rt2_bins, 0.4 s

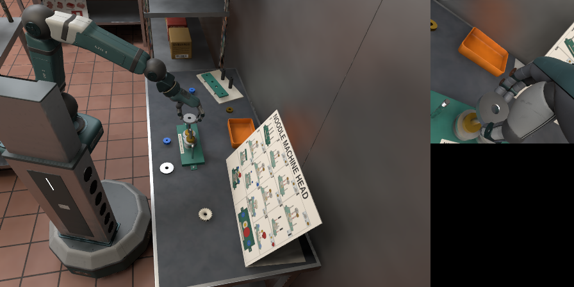R 110 -496 135, 0 0 -100, 7 -100 0, 44, tips 15 17 125, 24 77 125, 7 76 125. Base. Camera -693 -677 883, 68 6 -73, 16 -98 7

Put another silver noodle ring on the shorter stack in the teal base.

0 127 128 127 128 128 128 177 128 128 128 128 128 128 128 128 128 128 128 128
